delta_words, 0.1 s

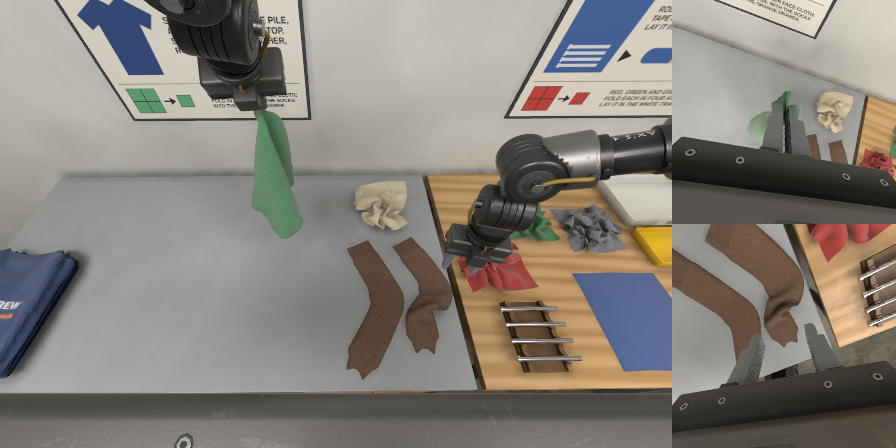R 281 579 297, 0 100 -1, 97 0 -23, 50. L -136 279 464, -7 79 61, 99 0 12, 5. Base. Head 0 54. Camera 1617, 0 81 58, 100 0 0

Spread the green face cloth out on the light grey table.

R right 0 L left 9 away 8 tipaway 0 close 5 B500500500 E500500
